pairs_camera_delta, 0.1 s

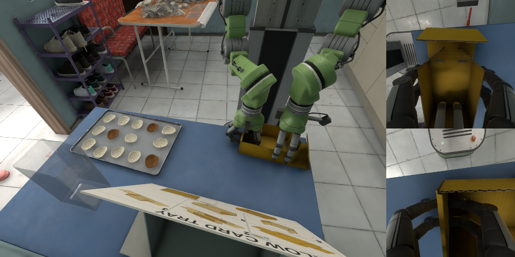R 185 47 698, 4 69 73, 94 23 -27, 2, tips 18 -16 128, 18 2 126, -18 2 126, -18 -16 127. L 297 46 635, 5 68 73, -34 70 -63, 110, tips 19 62 149, 18 -64 150, -18 -63 149, -18 62 148. Base. Camera 555, -5 -68 -73

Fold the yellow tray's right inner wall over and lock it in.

R: position x=+0 y=+3 z=+6 rotation rx=+0.6 ry=+0.1 rz=-0.1 grip=-2 thumb thumb_x=+0 thumb_y=+4 thumb_z=-1 index index_x=+0 index_y=-5 index_z=-2 middle middle_x=+0 middle_y=-5 middle_z=-2 ring ring_x=+0 ring_y=+5 ring_z=-1 | L: position x=+0 y=+1 z=+0 grip=-2 thumb thumb_x=+0 thumb_y=-1 thumb_z=+0 index index_x=+0 index_y=+1 index_z=+1 middle middle_x=+0 middle_y=+1 middle_z=+0 ring ring_x=+0 ring_y=-1 ring_z=+0
